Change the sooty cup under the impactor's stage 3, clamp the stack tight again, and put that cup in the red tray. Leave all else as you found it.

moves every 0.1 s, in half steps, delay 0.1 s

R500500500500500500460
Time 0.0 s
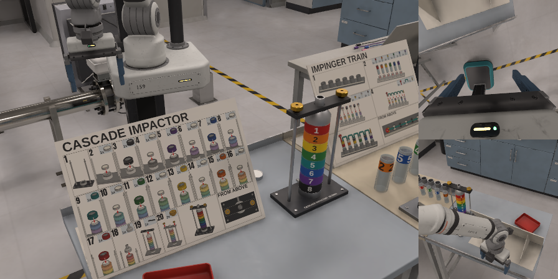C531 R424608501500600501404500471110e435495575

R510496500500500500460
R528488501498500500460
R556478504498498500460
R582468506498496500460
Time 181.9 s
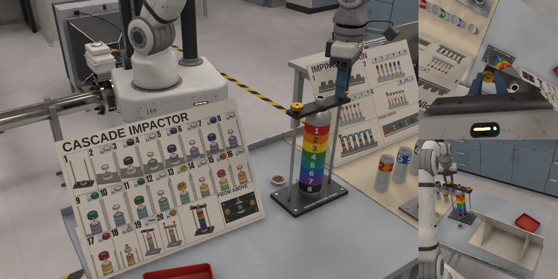C531 R574606473500600500441500420026e505511525

R500500498502624498500
R500500498502626498500
R500500498500626498500
R500500498500624498500
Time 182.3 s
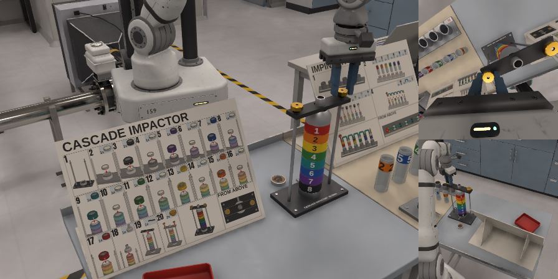C531 R574606473499600500401499485026e505511524

R500500498500624498500
R500500498500624498500
R500500498500624498500
R500500498500624498500
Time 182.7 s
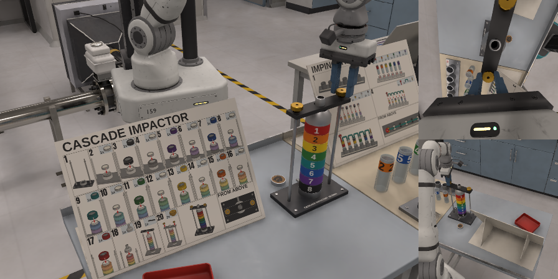C531 R574606473500600500427500568026e505511524

R500502500500626500500
R500500500500626500500
R500500500500616500500
R500500500500574498500
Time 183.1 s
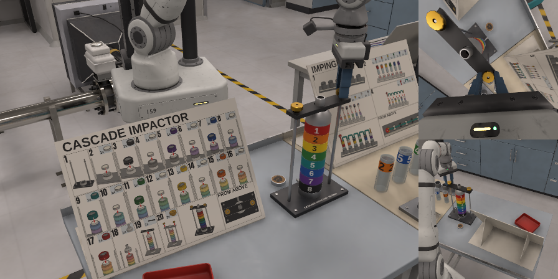C531 R574606473500600500519500598026e505511524

R500500500500530498500
hold
hold
R500500500502498500511
R500500500500490500500
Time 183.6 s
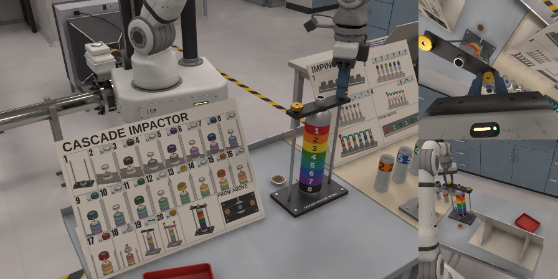C531 R574606473500600500540500591026e505511525

R500500500500450500500
R500500500500404500500
R500500500500380500500
R500500500500376500500
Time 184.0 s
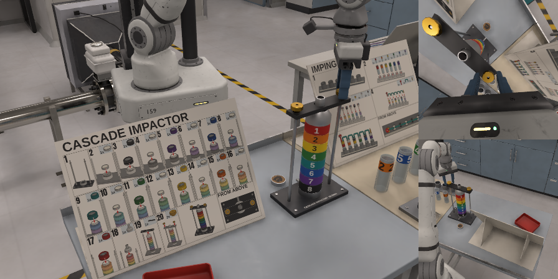C531 R574606473500600500517500598037e505511524

R500498500500376500500
R500498500498376500500
R500498500498376500500
R500500500498376502500
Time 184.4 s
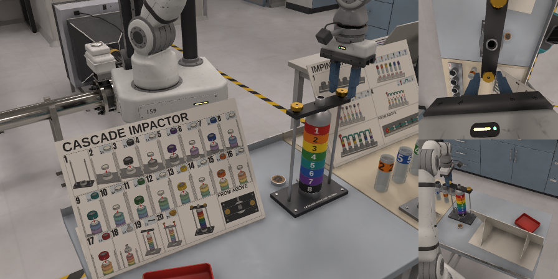C531 R574606473500600500434500575037e504511524

R500500500500376502500
R500500500500376502500
R500498500500376500500
R500500502498376500500
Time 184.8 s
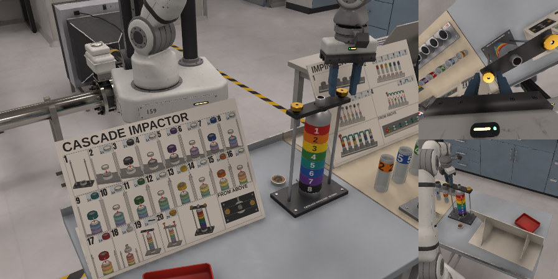C531 R574606473500600500401500484037e505511524

R500500500498376500500
R500500500500376500500
R498500500500376502500
R498500500498376502500
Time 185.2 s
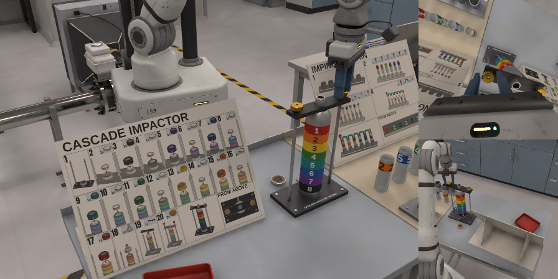C531 R574606473500600500450500413037e505511524

R500498502498374500500
R500498500500376500500
R500500500500376500500
R500500500498376500500
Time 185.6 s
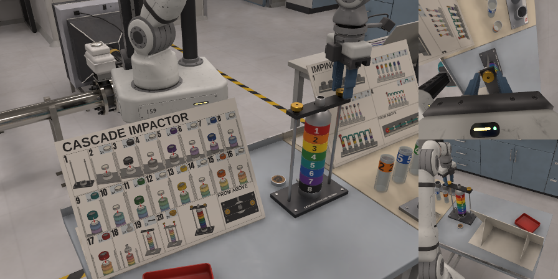C531 R574606473500600500537500407037e504511524

R500500500498376500500
R500500500498376502500
R500500500498376502500
R500500500500376500500
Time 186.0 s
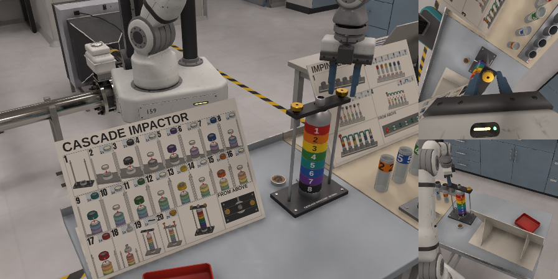C531 R574606473500600500596500471037e505511524

R500498502500376500500
R500500500498384500500
R500500500498424500500
R500500500500470500500
